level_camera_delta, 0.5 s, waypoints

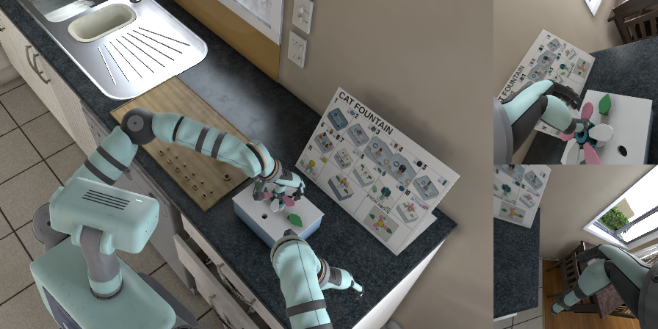R 182 985 392, 0 100 0, 100 0 -3, 81, tips 13 -10 103, 18 89 104, 3 90 105. L 112 1099 703, -1 100 0, -99 -1 -17, 28, tips 13 -19 104, 20 -60 105, 6 -60 105. Base. Camera 1269, 0 80 59, 100 0 0

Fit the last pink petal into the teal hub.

R501500500 L501499503499615500500t500500500i500500500m500500500 B500500500
